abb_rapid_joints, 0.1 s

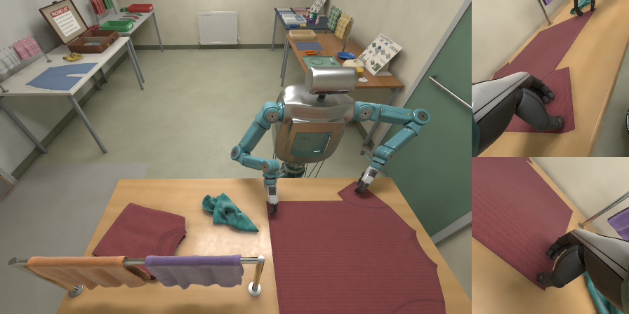R joints 22 34 -16 128 21 -90 32, 476 -250 816, 0 0 -100, 100 0 0, 42, tips 15 18 124, 21 75 125, 5 75 125. L joints 33 86 -52 140 48 -38 38, 358 245 817, -7 -12 -99, -86 50 0, 42, tips 15 -18 124, 21 -76 125, 4 -75 125. Torso joints 233. Base. Camera 1061 -435 1793, -70 0 -72, 1 100 -1
T_ROB_R: MoveAbsJ [21.7,34.4,-16.5,127.8,20.9,-90.1,32.1], vmax, fine, tool0;
T_ROB_R: g_MoveTo 41.8;
T_ROB_R: Set_thumb [15.4,18.4,124.0];
T_ROB_R: Set_index [21.1,75.4,125.2];
T_ROB_R: Set_middle [4.6,75.0,125.5];
T_ROB_L: MoveAbsJ [32.9,86.1,-52.3,140.3,47.7,-38.4,38.1], vmax, fine, tool0;
T_ROB_L: g_MoveTo 42.2;
T_ROB_L: Set_thumb [15.3,-18.1,124.0];
T_ROB_L: Set_index [20.8,-75.6,125.2];
T_ROB_L: Set_middle [3.9,-75.0,125.3];
Set_torso [232.7];
Set_base [0.0,0.0,0.0];

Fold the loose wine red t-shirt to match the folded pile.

T_ROB_R: MoveAbsJ [21.5,34.3,-16.5,127.5,20.9,-89.7,32.0], vmax, fine, tool0;
T_ROB_R: g_MoveTo 42.5;
T_ROB_R: Set_index [20.9,75.1,125.0];
T_ROB_R: Set_middle [4.8,75.3,125.8];
T_ROB_L: MoveAbsJ [32.8,85.8,-52.4,140.0,47.8,-38.5,37.9], vmax, fine, tool0;
T_ROB_L: g_MoveTo 42.3;
T_ROB_L: Set_thumb [15.4,-18.9,124.3];
T_ROB_L: Set_index [20.8,-75.7,125.2];
T_ROB_L: Set_middle [3.9,-76.2,125.9];
Set_base [-0.1,-0.3,0.0];
